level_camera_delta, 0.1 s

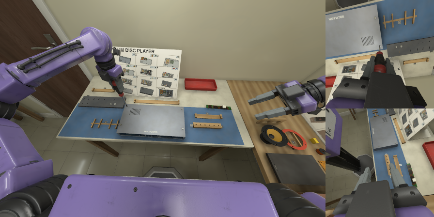R 344 330 227, -70 71 5, 7 0 100, 55. L -222 384 391, 0 100 0, -92 -1 40, 30. Base. Head 2 55. Camera 589, 0 82 57, 100 0 0

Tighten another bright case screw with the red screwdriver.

R500500500 L500496500500475499491 B500500500
